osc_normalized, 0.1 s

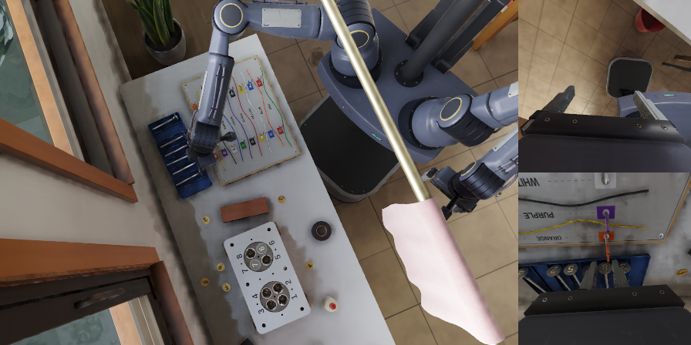R 611 -300 31, 23 -8 -97, 35 94 0, 26. L 232 289 214, 0 0 -100, 0 -100 0, 110. Base. Camera 690 42 1365, -14 -13 -98, -69 72 0

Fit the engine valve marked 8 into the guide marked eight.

[-0.001, 0.016, 0.097, 0.001, 0.025, -0.028, 0.99, 0.000, 0.000, 0.000, 0.000, 0.000, 0.000, -1.00, 0.000, 0.000, 0.000]
